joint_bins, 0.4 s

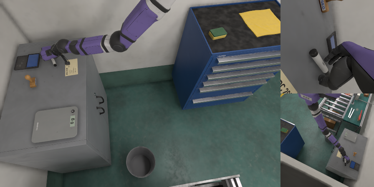R joints 17 28 53 7 -27 -49, 641 -251 917, 18 -60 -78, 98 21 6, 40, tips 15 20 122, 21 75 123, 4 75 123, -12 76 120, -28 78 107. Torso joints 439. Camera 194 557 1762, -7 -48 -87, -99 15 0

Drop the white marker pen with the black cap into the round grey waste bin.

128 129 124 128 131 128 108 128 128 128 128 128 128 128 128 128 128 128 128 128 128 128 128
